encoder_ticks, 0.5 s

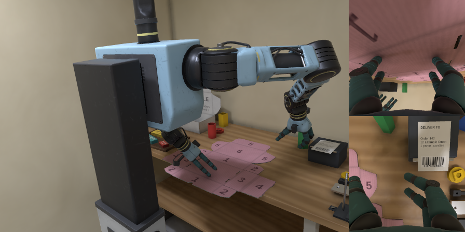R joints 90 37 -125 78 -99 43 -38, 590 -251 905, 31 -1 -95, -4 -100 0, 78, tips 19 -92 115, 19 2 129, -19 2 129, -19 -92 116. L joints 60 34 -127 117 -6 -60 10, 339 57 827, 53 -29 -80, 47 88 -1, 101, tips 18 59 131, 19 -58 131, -19 -58 131, -19 58 131. Torso joints 813. Base. Camera -489 -631 1410, 66 68 -31, 69 -72 -10
3067,2470,630,2931,924,2541,1611,78,19,-92,115,19,2,129,-19,2,129,-19,-92,116,2736,2439,608,3375,1982,1366,2158,101,18,59,131,19,-58,131,-19,-58,131,-19,58,131,813,0,0,2048

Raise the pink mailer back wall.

2999,2431,626,2851,917,2497,1600,62,19,-91,115,19,-15,118,-19,-15,118,-19,-92,115,2586,2417,600,3298,1657,1218,2216,100,19,58,131,19,-58,131,-19,-58,131,-19,58,131,811,0,0,2048
